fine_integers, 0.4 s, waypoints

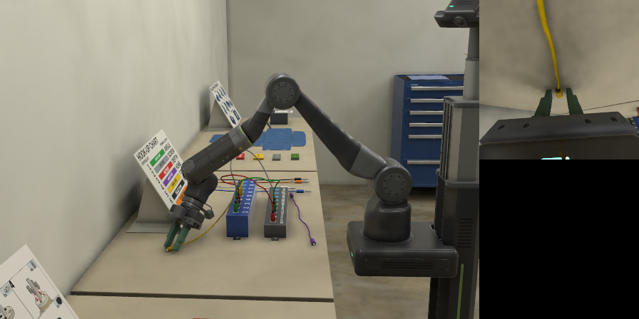R 720 132 816, 37 52 -77, -81 58 0, 28. Base. Camera 369 1689 1487, 9 -96 -25, -100 -8 -2
71964,13216,81562,-11394,22116,4150,2782,0,0,0

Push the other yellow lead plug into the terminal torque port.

71957,13190,81482,-11381,22148,4173,0,-6,-7,-2
